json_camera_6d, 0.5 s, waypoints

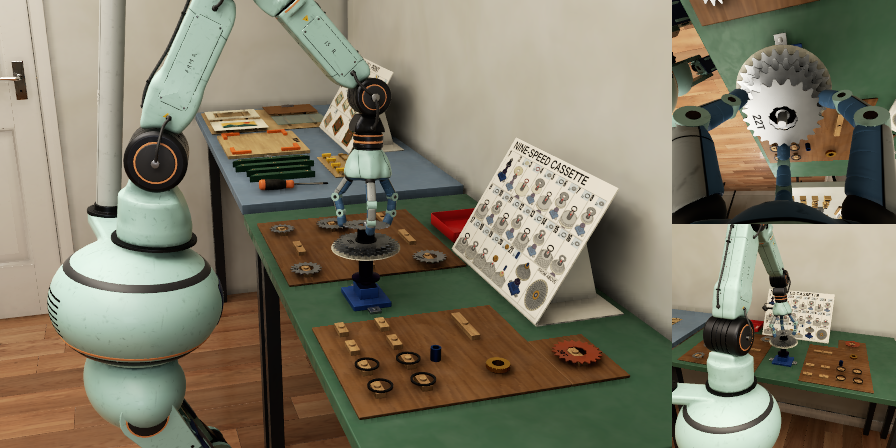R 62 -3 1672, -1 98 21, 91 9 -40, 88, tips 0 -53 147, 44 25 147, -45 25 147. Base. Camera 718, -1 -94 -33
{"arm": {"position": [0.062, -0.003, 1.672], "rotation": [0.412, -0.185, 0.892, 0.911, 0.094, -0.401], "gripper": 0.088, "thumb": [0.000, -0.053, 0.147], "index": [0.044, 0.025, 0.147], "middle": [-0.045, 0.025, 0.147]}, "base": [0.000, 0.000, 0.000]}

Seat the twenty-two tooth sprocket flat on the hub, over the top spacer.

{"arm": {"position": [0.062, 0.001, 1.674], "rotation": [0.393, -0.188, 0.900, 0.919, 0.088, -0.383], "gripper": 0.073, "thumb": [0.000, -0.051, 0.147], "index": [0.039, 0.024, 0.146], "middle": [-0.041, 0.023, 0.147]}, "base": [0.000, 0.000, 0.000]}
